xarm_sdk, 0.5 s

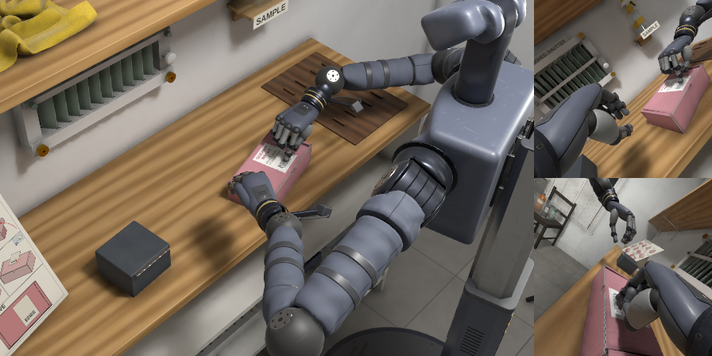R 447 -56 939, 6 52 -85, 10 84 53, 0, tips 21 44 80, 17 47 124, 6 44 74, -10 40 66, -22 38 60. L 421 155 1003, 45 -35 -82, -65 50 -58, 16, tips 15 -32 124, 21 -62 125, 4 -62 126, -13 -63 121, -28 -65 109. Base. Camera -165 1223 2268, 33 -63 -70, -87 -50 5
right.set_servo_cartesian([447.5, -56.2, 938.6, 148.2, 0.0, 173.1])
right.set_gripper_position(0)
right.move_thumb(21.1, 44.1, 80.2)
right.move_index(17.3, 47.2, 124.3)
right.move_middle(6.0, 43.5, 74.2)
right.move_ring(-10.0, 40.1, 66.3)
right.move_little(-22.1, 38.3, 60.1)
left.set_servo_cartesian([420.8, 155.3, 1003.5, -144.9, -0.2, -127.6])
left.set_gripper_position(137)
left.move_thumb(14.8, -31.5, 124.3)
left.move_index(20.5, -61.6, 124.9)
left.move_middle(3.6, -62.5, 125.7)
left.move_ring(-12.5, -62.9, 121.3)
left.move_little(-27.6, -65.1, 109.3)
base.move(0.0, 0.0, 0.0)

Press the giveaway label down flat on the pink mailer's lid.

right.set_servo_cartesian([450.5, -69.2, 966.5, 148.7, -0.2, 171.5])
right.move_thumb(20.7, 44.7, 80.0)
right.move_index(16.9, 48.0, 124.9)
right.move_middle(5.7, 43.5, 74.6)
right.move_ring(-10.1, 40.2, 66.4)
right.move_little(-22.1, 38.3, 60.0)
left.set_servo_cartesian([420.8, 155.4, 1003.4, -144.9, -0.2, -127.6])
left.set_gripper_position(447)
left.move_thumb(14.8, -10.2, 124.3)
left.move_index(20.5, -82.9, 124.9)
left.move_middle(3.6, -82.2, 125.0)
left.move_ring(-12.6, -78.7, 121.9)
left.move_little(-28.7, -84.4, 109.3)
base.move(-0.1, 0.0, 0.0)
